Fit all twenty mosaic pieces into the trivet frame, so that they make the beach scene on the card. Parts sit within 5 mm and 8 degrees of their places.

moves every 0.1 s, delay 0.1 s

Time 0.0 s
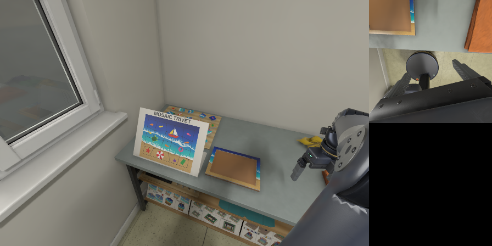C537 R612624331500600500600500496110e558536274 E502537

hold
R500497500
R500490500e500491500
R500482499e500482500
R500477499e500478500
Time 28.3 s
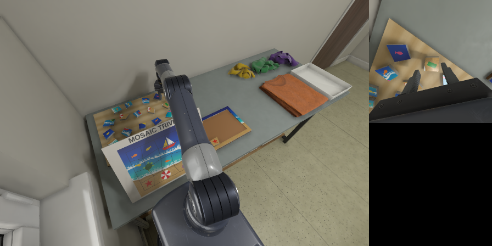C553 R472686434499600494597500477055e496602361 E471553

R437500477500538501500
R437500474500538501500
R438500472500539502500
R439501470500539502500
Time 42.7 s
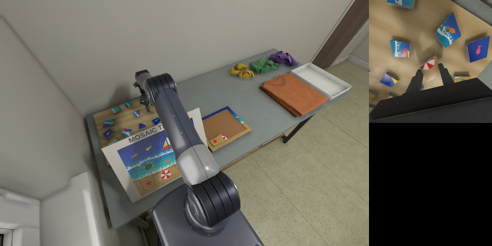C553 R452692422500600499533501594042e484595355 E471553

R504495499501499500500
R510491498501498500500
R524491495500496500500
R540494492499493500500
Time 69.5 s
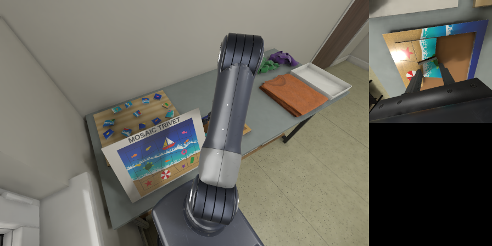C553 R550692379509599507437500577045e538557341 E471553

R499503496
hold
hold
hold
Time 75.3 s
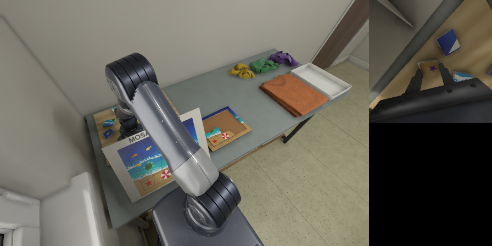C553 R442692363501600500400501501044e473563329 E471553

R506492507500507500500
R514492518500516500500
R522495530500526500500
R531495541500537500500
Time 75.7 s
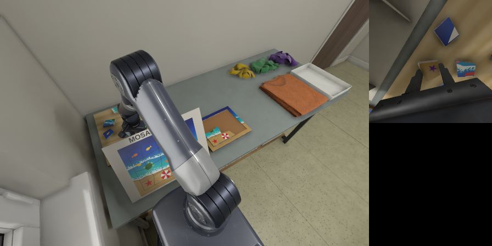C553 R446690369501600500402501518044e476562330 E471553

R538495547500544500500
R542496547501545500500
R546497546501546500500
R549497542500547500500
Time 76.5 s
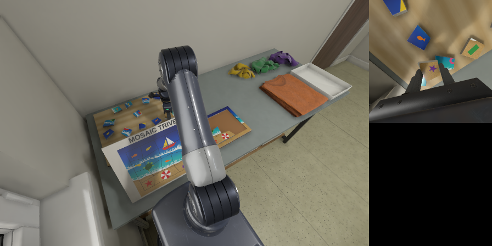C553 R485687405500600499499501600044e500568348 E471553

R561498517501546499500
R564498510500547500500
R563499502500546500500
R565499495500547500500
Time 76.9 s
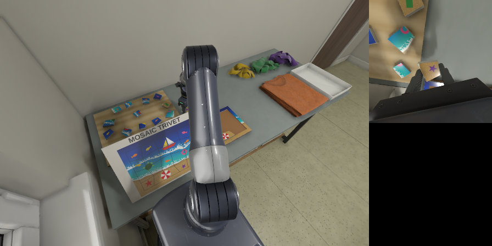C553 R512687411500600499564501577044e515569352 E471553

R563499489500546500500
R561499482500546499500
R561500477500547499500
R558500473500547500500
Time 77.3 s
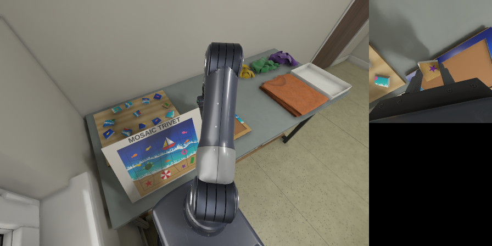C553 R539687406500600500599500516044e530566350 E471553

R557500469500547500500
R555501465500547500500
R552502465500545500500
R543502468500539499500
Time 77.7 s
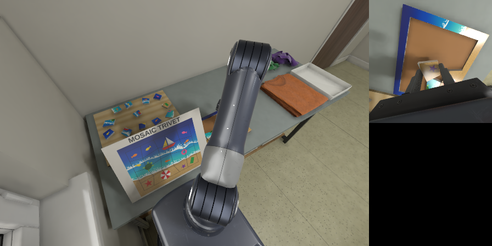C553 R561687394499600500589501455044e545563344 E471553

R534503473500531499500
R521505482500520500500
R511506490500510500500
R503504497499503499500
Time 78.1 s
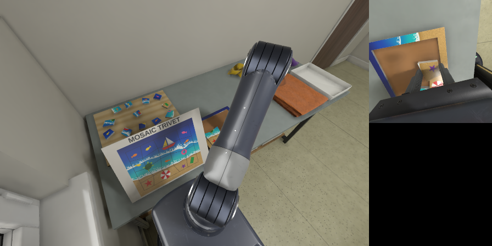C553 R576689383499600501559501419044e554561339 E471553

R500501499
R499500500500500500500
hold
hold
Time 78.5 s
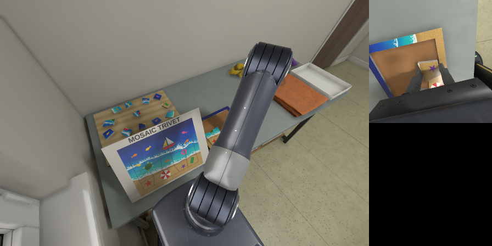C553 R577690382500600500556500417044e555562340 E471553

R500502499
R500506498500501500500
R500510499
R500511499
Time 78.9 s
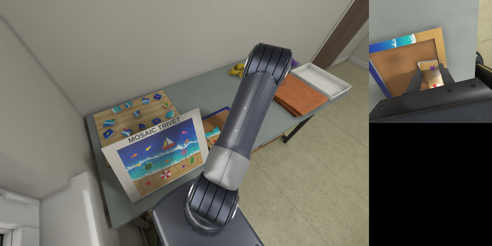C553 R577692382500600500556500417044e556563340 E471553

R500507498
R499503497
R498501497
R499501499
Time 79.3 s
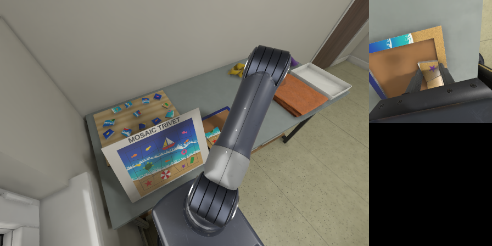C553 R577695381500600500556500417044e556565341 E471553

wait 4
R499500499
hold
hold
hold
R499500499500500500514
R499500499500500500504
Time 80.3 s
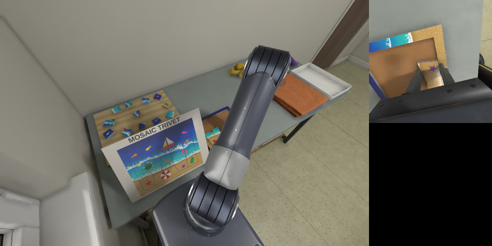C553 R577696381500600500556500417044e556565342 E471553

hold
hold
hold
hold
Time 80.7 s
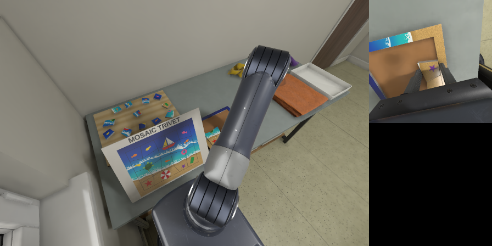C553 R576696381500600500556500417048e556565342 E471553

R500496499
R500488499
R499484501500500500508
R495486503500499500500
R486490510500498500500
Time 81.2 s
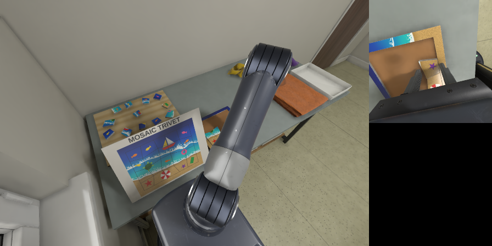C553 R576693381500600500556500417048e555563340 E471553

R474493518500497500500
R461494528500495500500
R450494535500493500500
R444496537500492500500
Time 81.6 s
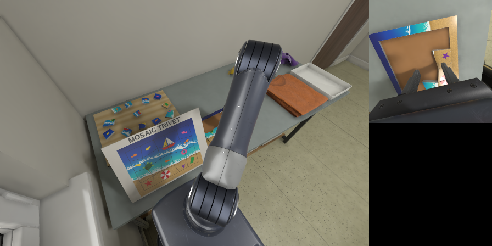C553 R566688389500600500560500420056e548562343 E471553

R440496538500492501500
R441497535501492501500
R440497533501492500500
R437498533500492500500
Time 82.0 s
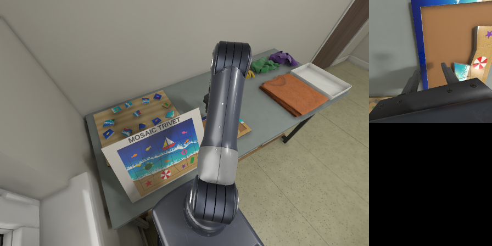C553 R544687403500600500568500427056e533566349 E471553

R438499531500493501500
R438499529501493501500
R436499528501492501500
R435500525500492500500
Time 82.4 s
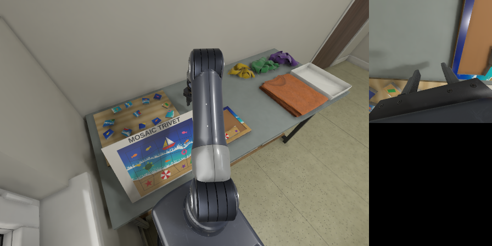C553 R514686419500600500577500436056e518574355 E471553

R436501523500492500500
R440502521501493501500
R449503516501494501500
R464505511501496501500
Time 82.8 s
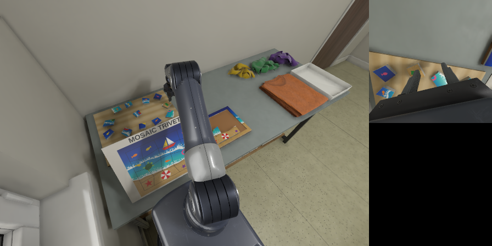C553 R486687430500600499584500445056e503587359 E471553

R480507506
R492507502500499500500
R498503500500499500500
hold
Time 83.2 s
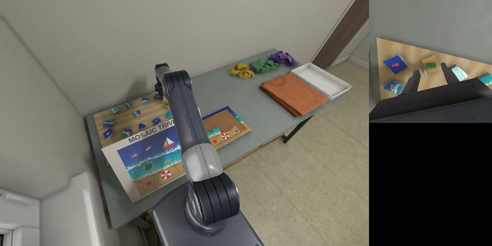C553 R475690434500600500586500449056e497596360 E471553

hold
hold
hold
R502499500
hold
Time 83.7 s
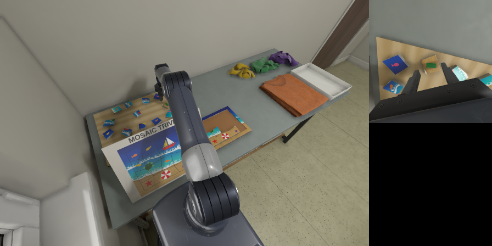C553 R475690434500600500586500449056e497596360 E471553

hold
hold
R501506499
R502512499
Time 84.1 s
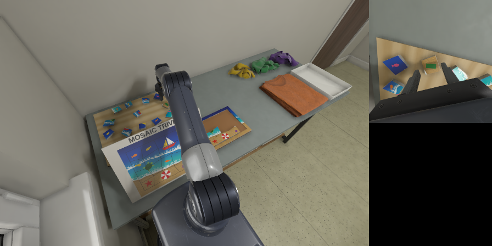C553 R476690434500600500586500449056e498596360 E471553

R502514499
R501512500
hold
R500501499
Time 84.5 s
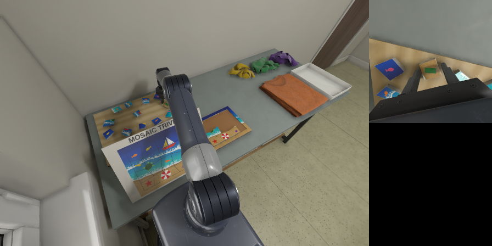C553 R476696434500600500586500449056e498600361 E471553

R500499499500500500484
hold
hold
hold
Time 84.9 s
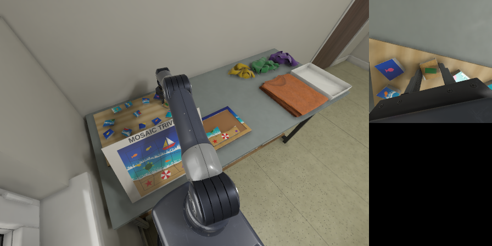C553 R476696434500600500586500449045e498600361 E471553

R501498499
R501491499
R501485500500500500494
R500488500
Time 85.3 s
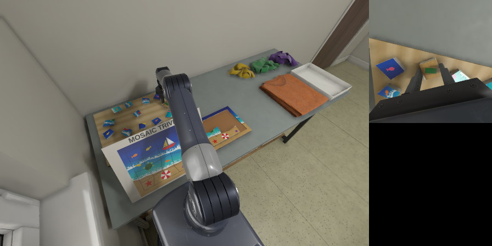C553 R476694434500600500586500449045e498599361 E471553

hold
hold
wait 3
R504495498
R509491495501501500500
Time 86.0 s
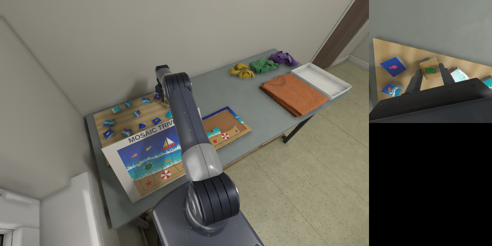C553 R476692434500600499586500449045e498598361 E471553

R521491490501503500500
R535493485500506500500
R548494481499508501500
R556494477499509500500
